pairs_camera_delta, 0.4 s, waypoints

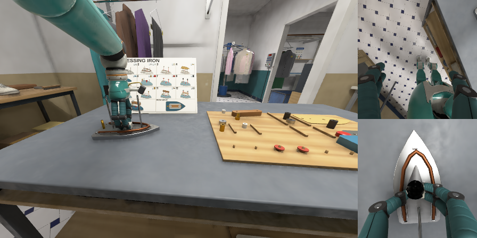R -187 14 427, 2 93 37, 7 37 -93, 22, tips 0 -19 145, 12 20 146, -12 20 146. L -277 -60 -102, 0 92 39, 62 -31 72, 126, tips 0 75 145, 12 -74 147, -12 -74 147. Base. Head -52 23. Camera 212, 0 -92 -39

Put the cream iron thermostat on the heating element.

R: position x=+0 y=+0 z=+0 grip=-13 thumb thumb_x=+0 thumb_y=-1 thumb_z=+0 index index_x=+0 index_y=+1 index_z=+0 middle middle_x=+0 middle_y=+1 middle_z=+0 | L: position x=+0 y=+0 z=+0 rotation rx=-0.1 ry=-0.1 rz=+0.2 | base forward=+0 left=+0 turn_left=+0.0 | head pan=+0.1 tilt=+0.0
